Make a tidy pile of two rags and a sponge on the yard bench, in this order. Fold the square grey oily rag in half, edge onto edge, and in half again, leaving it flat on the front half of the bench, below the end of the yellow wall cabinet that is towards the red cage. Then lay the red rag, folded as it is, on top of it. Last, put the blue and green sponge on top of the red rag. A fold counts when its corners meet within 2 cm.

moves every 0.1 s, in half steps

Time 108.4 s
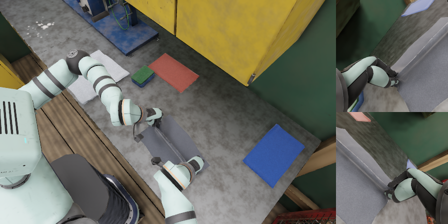C561 R519675292500600500581500558000t515530603i518541605m504535604e509629204 L487675336500600500419500441000t511467604i518459605m504460605e419636378

R484442492493494507500 L476442479493494507500
R482426488488488514500 L466424472488488514500
R480424487485486519500 L463422472485486519500
R485438490484486520500 L471438478484488520500
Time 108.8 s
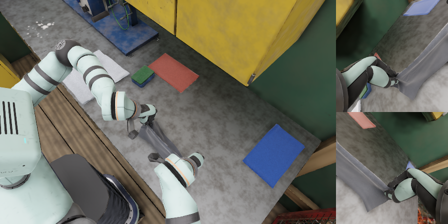C561 R515661290491599492576512564000t515530603i518541605m504535604e508625204 L480661330491599492425488435000t511467604i518459605m504460605e417621375

R499468504485490519500 L491470496485490519500e502484489
R522514527488494514500 L519514522488496514500e511534505
R541544543492498509500 L540544541492500509500e518560510
R548552547493500507500 L548552547493500507500e521566505
